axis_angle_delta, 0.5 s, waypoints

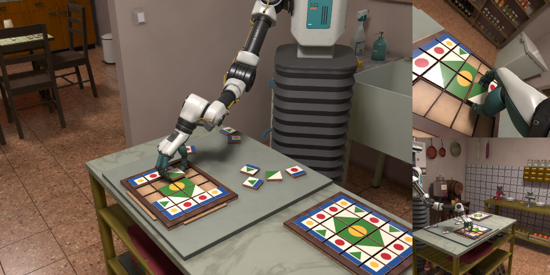R 586 -440 54, 0 0 -100, 74 -67 0, 46, tips 15 16 125, 24 77 125, 7 77 125, -10 43 56, -22 42 51. Base. Camera 1690 -73 751, -87 -20 -45, -21 98 -3

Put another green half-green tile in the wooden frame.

position: -0.2 -0.1 0.0; gripper: 3.2; thumb: 0.1 1.2 -0.2; index: 0.0 -0.6 -0.1; middle: 0.0 -0.5 -0.1; ring: 0.0 0.0 0.0; little: 0.1 -0.1 0.1
base: 0.0 0.0 0.0
